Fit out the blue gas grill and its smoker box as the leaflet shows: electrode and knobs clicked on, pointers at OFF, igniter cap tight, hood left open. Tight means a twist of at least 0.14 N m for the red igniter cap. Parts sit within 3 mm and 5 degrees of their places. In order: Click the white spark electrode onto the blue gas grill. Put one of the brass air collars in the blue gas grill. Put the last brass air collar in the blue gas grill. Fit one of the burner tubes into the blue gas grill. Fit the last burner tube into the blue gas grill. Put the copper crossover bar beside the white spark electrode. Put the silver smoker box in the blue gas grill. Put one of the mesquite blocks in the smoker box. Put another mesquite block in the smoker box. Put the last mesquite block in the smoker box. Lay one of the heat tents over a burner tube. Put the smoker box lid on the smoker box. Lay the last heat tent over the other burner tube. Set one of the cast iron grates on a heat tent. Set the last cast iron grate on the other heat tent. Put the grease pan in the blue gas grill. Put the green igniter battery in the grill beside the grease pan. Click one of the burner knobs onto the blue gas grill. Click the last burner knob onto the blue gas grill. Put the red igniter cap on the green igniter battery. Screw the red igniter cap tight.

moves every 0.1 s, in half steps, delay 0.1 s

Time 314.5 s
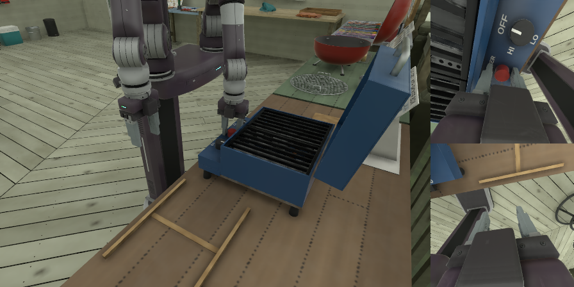C534 R451599398500600500448500415061e450480429 L514624443500600500404500527042e508507479

L500498502500398502500
L500498502500398502500
L500498502500398500500
L500498502500398500500
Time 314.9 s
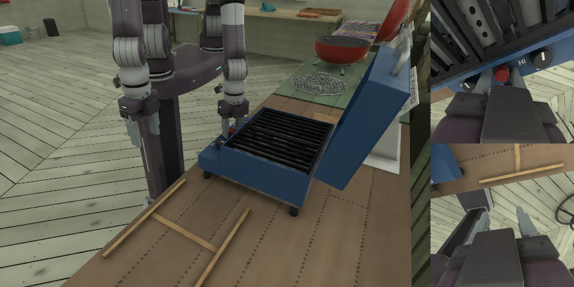C534 R451599398500600500448500415061e450480429 L515624443499600500412499452042e509507479

L500498502500398500500
L500498502500398500500
L498498502500398500500
L498498502500402500500
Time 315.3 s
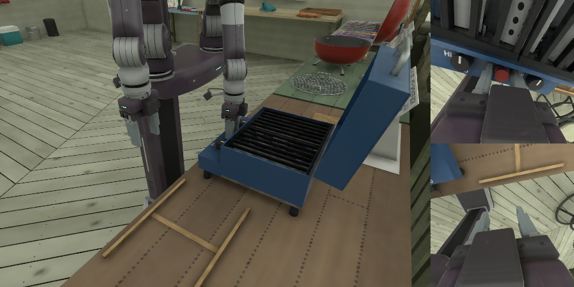C534 R451599398500600500448500415061e450480429 L515624443500600500470500405042e508507479

L500498502500418500500
L500500502498438500500
L500500502498466500500
L500498502
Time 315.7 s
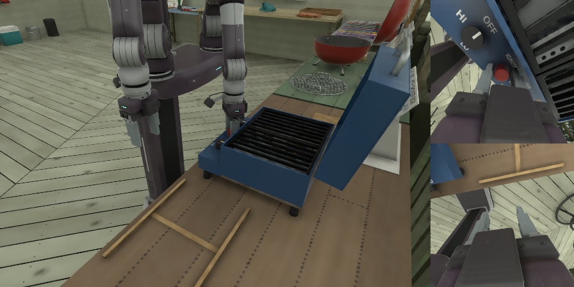C534 R451599398500600500448500415061e450480429 L514624443500600500531499405042e508507479

L500498502500498500500
hold
hold
L500498502500502500460
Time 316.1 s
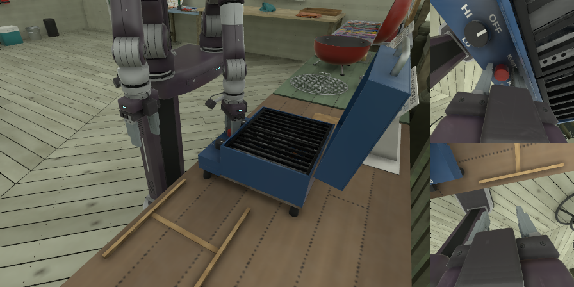C534 R451599398500600500448500415061e450480429 L514624443500600499536499407042e508507479

L500498502500502500460
L500498502500500500470
hold
L500498502500504500500
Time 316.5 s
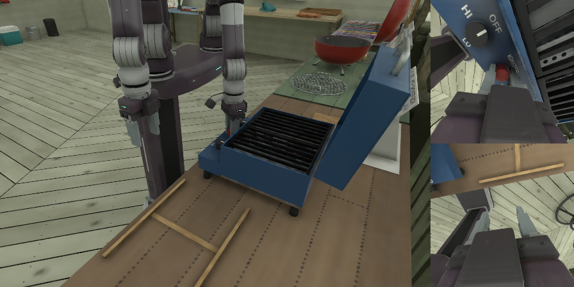C534 R451599398500600500448500415061e450480429 L514624443500600500535500406030e508507479

L500498502500520500500
L500498502500540500500
L500498502500566500500
L500498500500590500500
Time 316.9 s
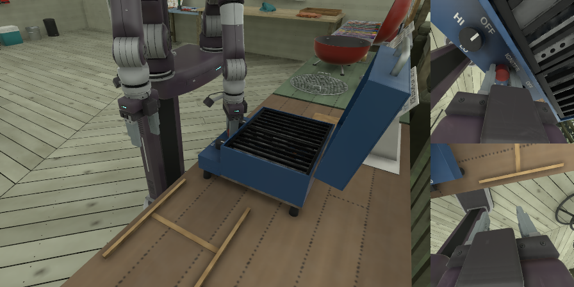C534 R451599398500600500448500415061e450480429 L514624443500600500514500401030e508507479

L500498500500600500500
Re500500502 L500498500498602500500e502496494
L500498500498602500500
L500498500500602500500
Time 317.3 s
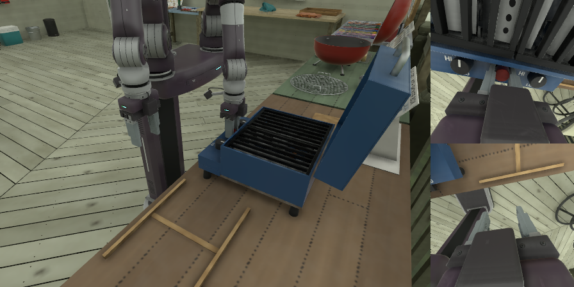C534 R451599398500600500448500415061e450480429 L514624443500600499444499417030e508507478

L500498500498602500500
L500498500498604500500
L500498500498602500500
L500498500498602500500
